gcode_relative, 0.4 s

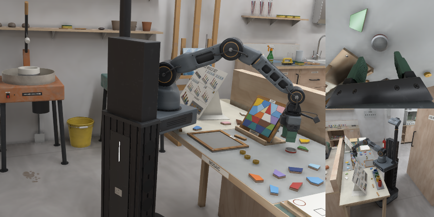R 317 -510 919, 0 2 -100, -80 -60 -1, 64. Base. Camera -1174 -1083 1426, 72 64 -27, 67 -74 5

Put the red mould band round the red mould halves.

G91 G1 X7.1 Y-15.7 Z-24.7
